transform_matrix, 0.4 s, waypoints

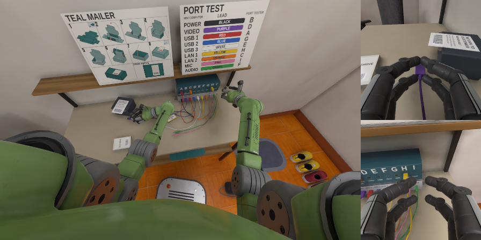R 677 -209 194, 86 19 -47, 21 -98 0, 13, tips 18 -14 146, 18 15 146, -18 15 146, -18 -14 146. L 489 376 70, -11 93 -34, 99 12 0, 0, tips 18 5 146, 18 -8 146, -18 -12 147, -18 10 148. Base. Camera 101 8 735, 52 7 -85, 13 -99 0
right matrix: 0.459 0.214 0.862 0.677 0.098 -0.977 0.191 -0.209 0.883 -0.003 -0.470 0.194; gripper: 0.013; thumb: 0.018 -0.014 0.146; index: 0.018 0.015 0.146; middle: -0.018 0.015 0.146; ring: -0.018 -0.014 0.146
left matrix: -0.040 0.993 -0.114 0.489 0.340 0.121 0.933 0.376 0.940 -0.001 -0.342 0.070; gripper: 0.000; thumb: 0.018 0.005 0.146; index: 0.018 -0.008 0.146; middle: -0.018 -0.012 0.147; ring: -0.018 0.010 0.148
base: 0.000 0.000 0.000

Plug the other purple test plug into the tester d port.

right thumb: 0.018 -0.013 0.147; middle: -0.018 0.014 0.146; ring: -0.018 -0.014 0.147
left matrix: 0.094 0.962 0.258 0.537 0.325 -0.275 0.905 0.255 0.941 -0.002 -0.339 0.152; thumb: 0.018 0.003 0.145; index: 0.018 -0.004 0.144; middle: -0.018 -0.004 0.144; ring: -0.018 0.003 0.145
